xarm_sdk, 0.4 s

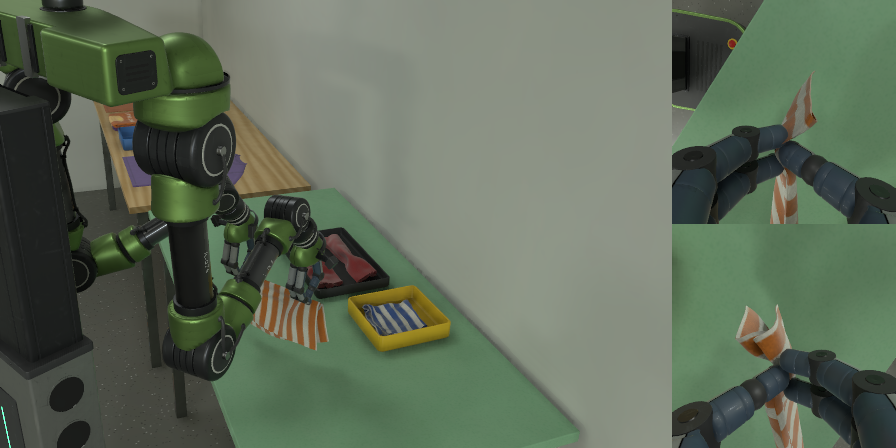R 456 -130 178, -3 0 -100, -100 -5 3, 0, tips 0 -5 142, 12 6 144, -12 6 144. L 434 61 177, -3 0 -100, 100 8 -3, 0, tips 0 5 142, 12 -6 144, -12 -6 145. Base. Camera -563 -1073 1014, 69 58 -43, 66 -75 3
right.set_servo_cartesian([456.2, -130.2, 177.9, 178.0, -0.2, -87.1])
right.set_gripper_position(0)
right.move_thumb(0.0, -5.2, 141.9)
right.move_index(11.5, 5.7, 143.9)
right.move_middle(-11.5, 6.3, 144.3)
left.set_servo_cartesian([434.4, 61.2, 176.7, -178.2, -0.2, 94.7])
left.set_gripper_position(0)
left.move_thumb(0.0, 5.0, 142.0)
left.move_index(11.5, -6.1, 144.4)
left.move_middle(-11.5, -6.2, 144.8)
base.move(0.0, 0.0, 0.0)

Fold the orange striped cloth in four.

right.set_servo_cartesian([456.3, -130.1, 177.9, 178.0, -0.1, -87.1])
right.move_thumb(0.0, 5.7, 136.3)
right.move_index(11.5, -2.6, 140.2)
right.move_middle(-11.5, -2.8, 140.3)
left.set_servo_cartesian([434.6, 61.3, 176.7, -178.2, -0.3, 94.7])
left.move_thumb(0.0, -5.7, 136.7)
left.move_index(11.5, 3.8, 140.1)
left.move_middle(-11.5, 2.5, 140.2)
base.move(-0.2, 9.0, 9.4)
